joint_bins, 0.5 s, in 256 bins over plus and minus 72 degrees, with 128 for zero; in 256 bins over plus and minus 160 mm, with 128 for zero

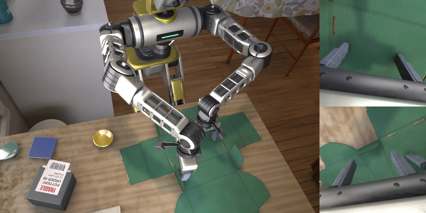R joints 107 13 -119 51 -61 83 -46, 584 -138 111, -1 0 -100, -98 22 1, 78. L joints 95 13 -106 85 -92 73 -107, 482 10 16, 15 0 -99, -1 -100 0, 104. Torso joints 295. Base. Camera 882 -389 952, -53 26 -81, 36 93 6

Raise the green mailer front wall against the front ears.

116 124 127 118 125 121 128 180 128 128 128 128 128 128 128 241 128 128 128 128
